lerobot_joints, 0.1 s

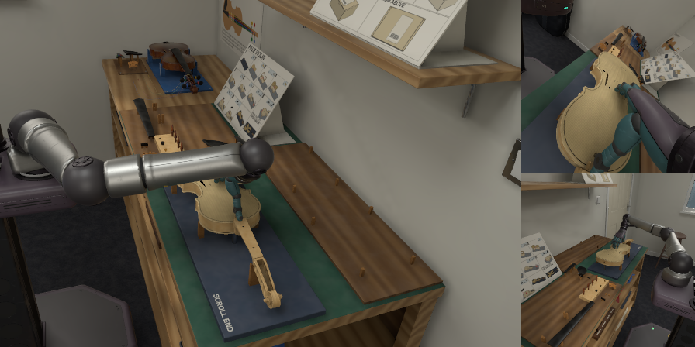R joints 71 84 96 60 -48 103 -94, 499 -271 103, 1 5 -100, -1 100 5, 96, tips 15 -38 105, 21 130 107, 3 132 108, -12 131 104, -31 125 83. Torso joints 626. Base. Camera 169 -1175 775, 36 78 -52, 92 -37 8
{"j1.pos": 71.1, "j2.pos": 84.3, "j3.pos": 95.8, "j4.pos": 60.0, "j5.pos": -47.7, "j6.pos": 102.7, "j7.pos": -93.9, "grip.pos": 100, "thumb_x.pos": 15.1, "thumb_y.pos": -37.6, "thumb_z.pos": 104.5, "index_x.pos": 21.3, "index_y.pos": 130.0, "index_z.pos": 107.0, "middle_x.pos": 3.3, "middle_y.pos": 132.2, "middle_z.pos": 107.5, "ring_x.pos": -12.4, "ring_y.pos": 130.9, "ring_z.pos": 104.4, "little_x.pos": -31.2, "little_y.pos": 125.1, "little_z.pos": 83.3, "t1.pos": 626.1, "forward.pos": 0.0, "left.pos": 0.0, "turn_left.pos": 0.0}

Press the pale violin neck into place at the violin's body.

{"j1.pos": 70.9, "j2.pos": 83.8, "j3.pos": 95.7, "j4.pos": 59.6, "j5.pos": -47.0, "j6.pos": 103.3, "j7.pos": -93.5, "grip.pos": 100, "thumb_x.pos": 15.9, "thumb_y.pos": -32.7, "thumb_z.pos": 110.3, "index_x.pos": 20.3, "index_y.pos": 129.1, "index_z.pos": 107.0, "middle_x.pos": 4.1, "middle_y.pos": 127.7, "middle_z.pos": 111.0, "ring_x.pos": -12.2, "ring_y.pos": 130.6, "ring_z.pos": 104.7, "little_x.pos": -30.9, "little_y.pos": 124.7, "little_z.pos": 83.8, "t1.pos": 625.3, "forward.pos": 0.0, "left.pos": -0.1, "turn_left.pos": 0.0}
